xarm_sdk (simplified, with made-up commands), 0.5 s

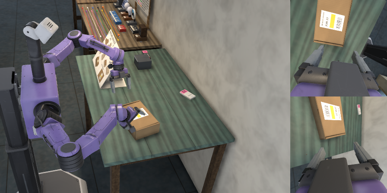R 507 -200 192, 61 40 -68, 69 16 71, 94. L 498 96 193, 7 -33 -94, -98 -22 0, 94. Base. Camera 129 -1345 1229, 28 76 -59, 95 -29 7
right.set_servo_cartesian([506.5, -199.9, 191.8, 134.1, -10.6, 113.5])
right.set_gripper_position(850)
left.set_servo_cartesian([498.0, 96.0, 193.3, 179.8, -19.8, -77.2])
left.set_gripper_position(847)
base.move(0.0, 0.0, 0.0)

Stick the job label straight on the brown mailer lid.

finish()
